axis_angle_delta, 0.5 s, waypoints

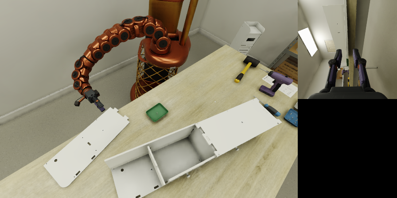R 625 -316 752, 64 77 0, 0 0 -100, 30. Camera 1049 -35 1475, -59 -1 -81, -10 99 6

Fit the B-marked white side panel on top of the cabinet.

position: 2.9 3.5 0.0; rotation: 0.01 -0.01 1.00 1.9
